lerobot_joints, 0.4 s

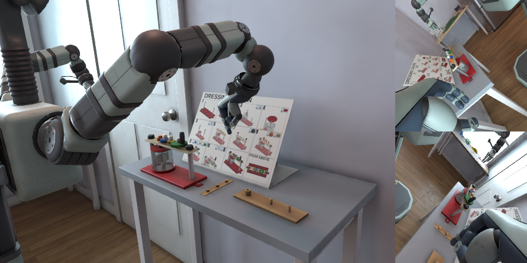R joints 161 50 19 81 69 -71 -147, 416 -381 240, -2 -3 -100, 16 99 -3, 0, tips 18 37 67, 15 39 104, 5 37 63, -8 33 55. L joints 158 57 29 83 76 -64 -148, 415 376 229, 1 0 -100, -17 99 0, 25, tips 13 -20 104, 20 -58 105, 5 -58 105, -8 -34 55. Torso joints 681. Base. Camera -184 -902 469, 66 70 -27, 72 -69 -7
{"right_j1.pos": 160.6, "right_j2.pos": 49.9, "right_j3.pos": 19.1, "right_j4.pos": 81.0, "right_j5.pos": 69.0, "right_j6.pos": -71.0, "right_j7.pos": -146.8, "right_grip.pos": 0, "right_thumb_x.pos": 17.6, "right_thumb_y.pos": 36.8, "right_thumb_z.pos": 67.4, "right_index_x.pos": 14.8, "right_index_y.pos": 39.0, "right_index_z.pos": 104.3, "right_middle_x.pos": 5.0, "right_middle_y.pos": 36.6, "right_middle_z.pos": 62.8, "right_ring_x.pos": -8.4, "right_ring_y.pos": 33.4, "right_ring_z.pos": 55.3, "left_j1.pos": 158.3, "left_j2.pos": 57.0, "left_j3.pos": 28.8, "left_j4.pos": 82.9, "left_j5.pos": 75.5, "left_j6.pos": -64.2, "left_j7.pos": -148.3, "left_grip.pos": 31, "left_thumb_x.pos": 12.8, "left_thumb_y.pos": -20.4, "left_thumb_z.pos": 104.5, "left_index_x.pos": 19.9, "left_index_y.pos": -57.7, "left_index_z.pos": 105.1, "left_middle_x.pos": 5.1, "left_middle_y.pos": -58.2, "left_middle_z.pos": 105.4, "left_ring_x.pos": -8.2, "left_ring_y.pos": -33.8, "left_ring_z.pos": 55.3, "t1.pos": 681.1, "forward.pos": 0.0, "left.pos": 0.0, "turn_left.pos": 0.0}

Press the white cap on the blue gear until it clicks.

{"done": true}
